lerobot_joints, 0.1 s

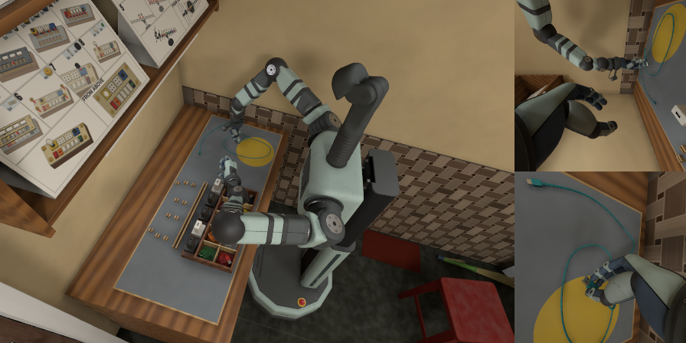R joints 119 37 11 96 36 -12 11, 427 -383 67, -39 34 -86, 49 -72 -50, 11, tips 14 25 105, 20 49 105, 6 49 105, -8 36 47. L joints 114 21 33 126 -37 29 -129, 440 -67 246, 65 -40 -65, 12 89 -43, 32, tips 13 -17 104, 20 -62 105, 5 -62 106, -8 -34 55. Torso joints 774. Base. Camera 291 626 1224, 1 -59 -81, -98 -15 10
{"right_j1.pos": 118.8, "right_j2.pos": 37.2, "right_j3.pos": 10.6, "right_j4.pos": 95.8, "right_j5.pos": 36.1, "right_j6.pos": -12.2, "right_j7.pos": 11.5, "right_grip.pos": 14, "right_thumb_x.pos": 13.7, "right_thumb_y.pos": 24.8, "right_thumb_z.pos": 104.6, "right_index_x.pos": 20.4, "right_index_y.pos": 49.1, "right_index_z.pos": 105.4, "right_middle_x.pos": 5.8, "right_middle_y.pos": 48.7, "right_middle_z.pos": 104.7, "right_ring_x.pos": -8.2, "right_ring_y.pos": 35.7, "right_ring_z.pos": 46.5, "left_j1.pos": 114.1, "left_j2.pos": 20.7, "left_j3.pos": 33.5, "left_j4.pos": 126.2, "left_j5.pos": -37.2, "left_j6.pos": 29.0, "left_j7.pos": -128.7, "left_grip.pos": 40, "left_thumb_x.pos": 13.0, "left_thumb_y.pos": -16.8, "left_thumb_z.pos": 104.4, "left_index_x.pos": 20.1, "left_index_y.pos": -61.7, "left_index_z.pos": 105.4, "left_middle_x.pos": 5.1, "left_middle_y.pos": -62.0, "left_middle_z.pos": 105.7, "left_ring_x.pos": -8.2, "left_ring_y.pos": -33.7, "left_ring_z.pos": 55.0, "t1.pos": 773.9, "forward.pos": 0.0, "left.pos": 0.0, "turn_left.pos": 0.0}

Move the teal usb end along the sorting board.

{"right_j1.pos": 120.0, "right_j2.pos": 38.9, "right_j3.pos": 10.4, "right_j4.pos": 100.7, "right_j5.pos": 41.8, "right_j6.pos": -10.0, "right_j7.pos": 24.3, "right_grip.pos": 0, "right_thumb_x.pos": 13.6, "right_thumb_y.pos": 37.7, "right_thumb_z.pos": 100.9, "right_index_x.pos": 19.6, "right_index_y.pos": 44.9, "right_index_z.pos": 104.1, "right_middle_x.pos": 5.0, "right_middle_y.pos": 41.3, "right_middle_z.pos": 101.3, "right_ring_x.pos": -8.2, "right_ring_y.pos": 35.7, "right_ring_z.pos": 46.5, "left_j1.pos": 114.1, "left_j2.pos": 20.7, "left_j3.pos": 33.5, "left_j4.pos": 126.1, "left_j5.pos": -37.2, "left_j6.pos": 29.0, "left_j7.pos": -128.6, "left_grip.pos": 40, "left_thumb_x.pos": 12.7, "left_thumb_y.pos": -16.3, "left_thumb_z.pos": 104.3, "left_index_x.pos": 20.0, "left_index_y.pos": -61.5, "left_index_z.pos": 105.4, "left_middle_x.pos": 5.1, "left_middle_y.pos": -62.5, "left_middle_z.pos": 104.9, "left_ring_x.pos": -8.1, "left_ring_y.pos": -33.7, "left_ring_z.pos": 55.1, "t1.pos": 773.9, "forward.pos": 0.0, "left.pos": 0.0, "turn_left.pos": 0.0}
